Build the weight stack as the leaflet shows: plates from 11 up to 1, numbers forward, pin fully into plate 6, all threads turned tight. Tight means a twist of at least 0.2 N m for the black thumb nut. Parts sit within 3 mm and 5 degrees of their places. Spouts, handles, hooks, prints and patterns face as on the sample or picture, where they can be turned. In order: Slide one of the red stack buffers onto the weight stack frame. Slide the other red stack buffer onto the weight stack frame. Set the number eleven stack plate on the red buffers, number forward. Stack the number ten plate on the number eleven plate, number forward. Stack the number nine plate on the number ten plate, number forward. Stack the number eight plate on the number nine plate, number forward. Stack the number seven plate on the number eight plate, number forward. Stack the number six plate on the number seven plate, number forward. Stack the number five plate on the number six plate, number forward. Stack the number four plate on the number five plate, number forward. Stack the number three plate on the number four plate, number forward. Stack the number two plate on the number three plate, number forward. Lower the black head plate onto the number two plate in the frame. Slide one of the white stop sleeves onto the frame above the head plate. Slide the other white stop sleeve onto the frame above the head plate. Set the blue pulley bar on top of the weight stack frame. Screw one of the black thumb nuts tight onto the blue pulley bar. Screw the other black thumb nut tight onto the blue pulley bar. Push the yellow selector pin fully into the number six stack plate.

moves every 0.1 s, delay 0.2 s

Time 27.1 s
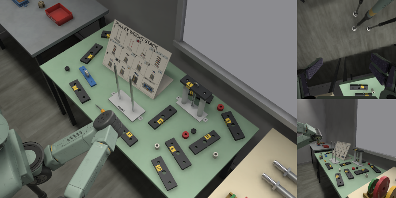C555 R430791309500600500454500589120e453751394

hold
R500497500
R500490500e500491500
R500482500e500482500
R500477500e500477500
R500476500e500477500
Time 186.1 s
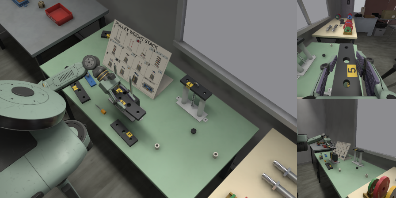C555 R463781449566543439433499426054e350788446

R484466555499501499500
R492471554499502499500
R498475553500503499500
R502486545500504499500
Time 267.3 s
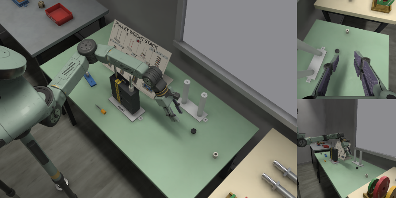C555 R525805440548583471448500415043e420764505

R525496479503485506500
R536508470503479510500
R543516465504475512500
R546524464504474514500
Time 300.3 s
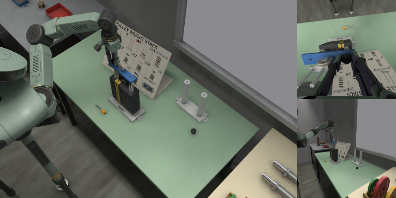C555 R449770496501600499456501590027e366743509

R500497500
R500496500
hold
hold
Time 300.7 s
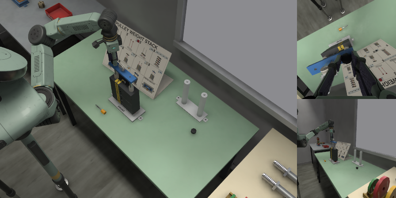C555 R450770496500600499468501595027e367744509

R500498500
R500500500501500500510
R500500500500500500509
R500501500500500500500
R500501500
R500500500500496500500
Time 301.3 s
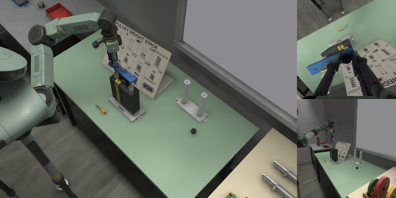C555 R450770496501600500468500595037e367744509

R500496500500477500500
R499493500500455500500e491474487
R498490501500443500500e488467482
R498491501500441500500e490471483
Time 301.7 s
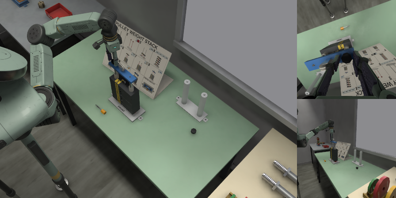C555 R450768496501600500440500580037e365739507

R498494502500442500500e494484490
R497498502500441500500e497497498
R498500502500442500500e498501500
R499500501500441500500e498498498
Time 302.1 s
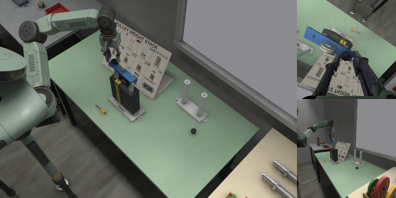C555 R448766497500600500400500508037e362732502

R500500500500442500500e500499499
R500500499500441500500e501503503
R500500500500442500500e501503502
R500500500500442500500e500498499
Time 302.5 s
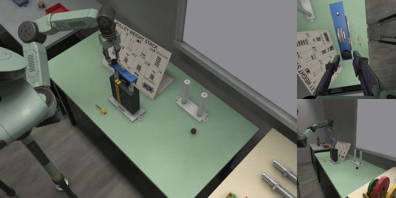C555 R448766497500600500428500430037e362732503

R500500500500442500500e500499499
R500500500500441500500e500500500
R500501500500441500500e499498499
R500500500500441500500e500498499
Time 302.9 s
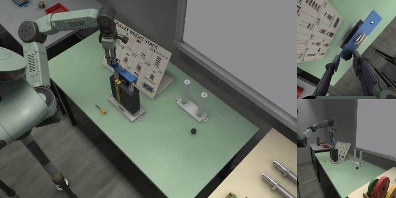C555 R448766497500600500504500400037e362732502

R500500500500441500500e501503502
R500500500500442500500e501504502
R500500500500440500500e500499499
R500499499500441500500e499497498
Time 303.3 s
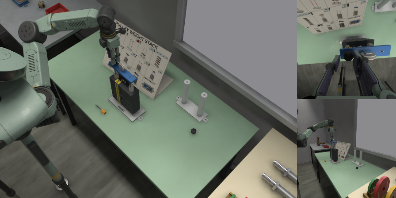C555 R448766497500600500578500437037e362732503

R501500498500441500500e501499500
R502501498500441500500e503503503
R503504498500441500500e502501501
R502507498500441500500e500502501
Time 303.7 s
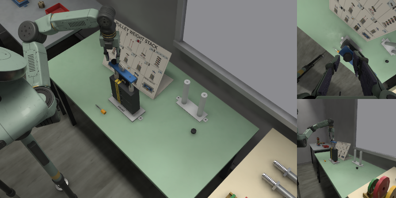C555 R449766497500600500599500516037e363732503

R500509499500442500500e496494495
R500509500500446500500e494490493
R500506500500464500500e496493495
R500502500
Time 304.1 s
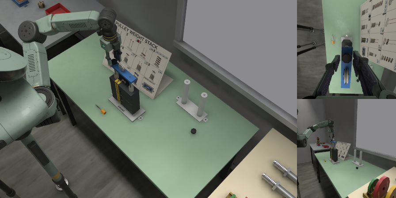C555 R449770496500600500549500587037e361730501

hold
hold
R500500500500500500463
hold
hold
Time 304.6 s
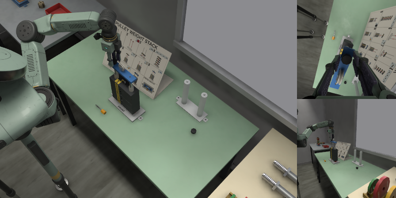C555 R449770496500600500545500590037e361729501

hold
hold
hold
hold
